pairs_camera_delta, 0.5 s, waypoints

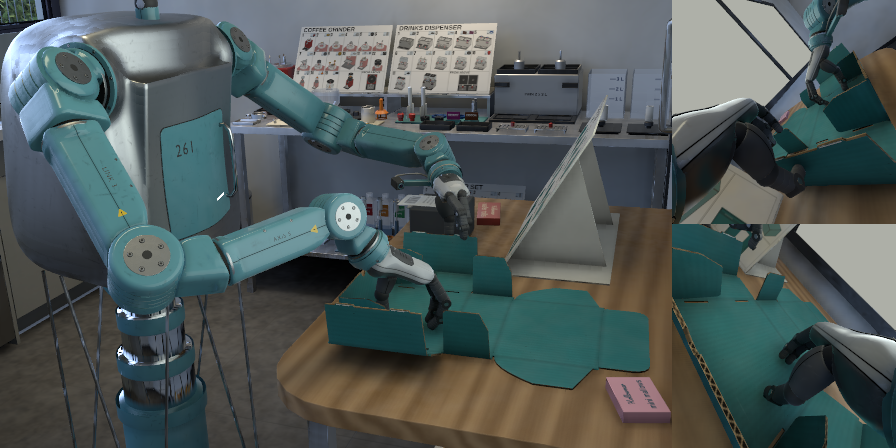R 115 150 1209, 6 91 42, 99 -10 6, 49, tips 15 15 124, 21 79 125, 5 79 125. L 218 31 1388, 13 97 -20, -12 22 97, 41, tips 17 -8 116, 15 -84 116, 6 -43 74. Base. Camera 539, -5 -95 -31

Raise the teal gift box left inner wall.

R: position x=-4 y=+13 z=+4 rotation rx=+0.3 ry=-0.8 rz=+1.4 grip=-15 thumb thumb_x=-2 thumb_y=+4 thumb_z=+0 index index_x=+0 index_y=+0 index_z=+0 middle middle_x=+0 middle_y=-2 middle_z=+1 | L: position x=+0 y=+20 z=+2 rotation rx=-0.1 ry=+0.0 rz=+0.1 grip=+1 thumb thumb_x=-2 thumb_y=+0 thumb_z=+0 index index_x=+0 index_y=+0 index_z=+0 middle middle_x=+0 middle_y=+0 middle_z=+0 | base forward=+0 left=+0 turn_left=+0.0
